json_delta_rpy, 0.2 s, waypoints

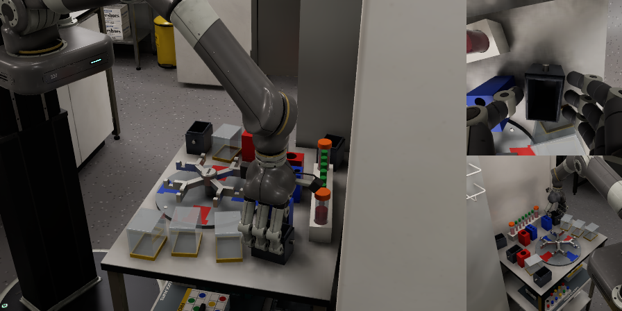R 768 44 904, -1 7 -100, 25 -97 -7, 62, tips 0 -44 176, 30 41 178, 0 41 178, -30 41 178. Base. Camera 1343 -735 1637, -57 65 -50, 76 65 -2

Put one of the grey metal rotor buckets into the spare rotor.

{"arm": {"position": {"x": 0.0, "y": 0.0, "z": 0.4}, "rotation": {"roll": -0.1, "pitch": 0.0, "yaw": 0.6}, "grip": 0.37, "thumb": {"thumb_x": 0.0, "thumb_y": 4.0, "thumb_z": 0.0}, "index": {"index_x": 0.0, "index_y": -4.0, "index_z": 0.0}, "middle": {"middle_x": 0.0, "middle_y": -4.0, "middle_z": 0.0}, "ring": {"ring_x": 0.0, "ring_y": -4.0, "ring_z": 0.0}}, "base": {"forward": 0.7, "left": 0.0, "turn_left": 0.0}}
